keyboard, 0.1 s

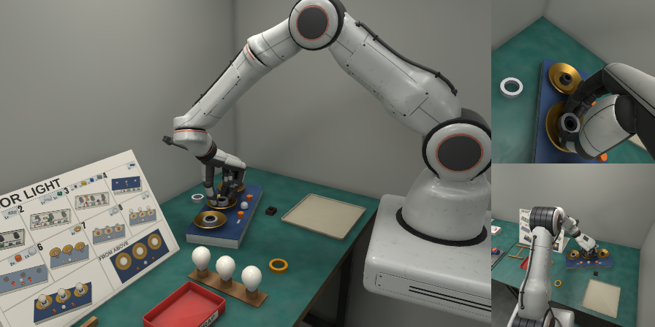R -84 532 1034, -1 100 1, 61 0 79, 33, tips 21 38 176, 34 91 178, 9 93 177, -14 61 80, -31 59 72. Base. Camera 594, 0 37 93, 100 1 0

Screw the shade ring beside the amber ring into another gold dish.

> e11 x15
